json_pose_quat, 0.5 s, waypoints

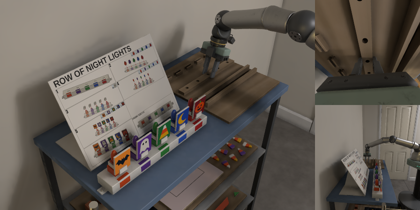R 684 -274 891, 15 30 -94, -90 44 0, 30. Base. Camera 493 1015 1703, 24 -76 -61, -95 -30 0
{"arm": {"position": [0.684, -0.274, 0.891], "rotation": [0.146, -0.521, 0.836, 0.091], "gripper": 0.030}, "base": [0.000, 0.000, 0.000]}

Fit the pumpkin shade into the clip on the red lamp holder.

{"arm": {"position": [0.685, -0.273, 0.891], "gripper": 0.046}}
